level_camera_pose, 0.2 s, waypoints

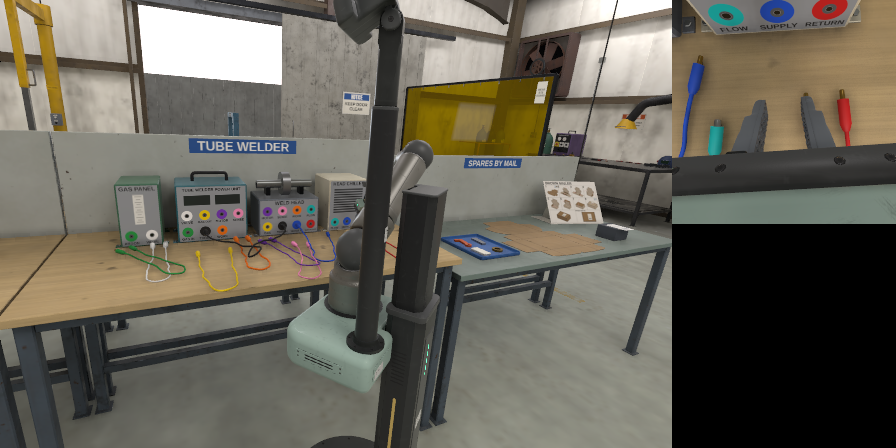R 135 442 1584, -24 82 51, 90 0 43, 32. Base. Camera 530, 1 28 96, 100 -5 0
R534610646476582551590500543032 B500500500

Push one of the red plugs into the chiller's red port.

R545614649475582551590500543032
